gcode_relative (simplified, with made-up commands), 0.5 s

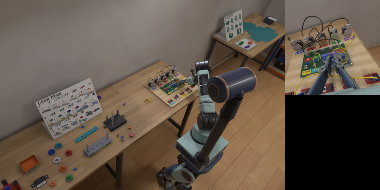R 564 -423 74, 71 3 -70, 4 -100 -1, 11. Base. Camera -280 912 1384, 49 -51 -71, -64 -76 9

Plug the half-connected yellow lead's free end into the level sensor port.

G91 G1 X-1.1 Y0.6 Z-15.3 A-0.7 B0.9 C0.0 S0.0
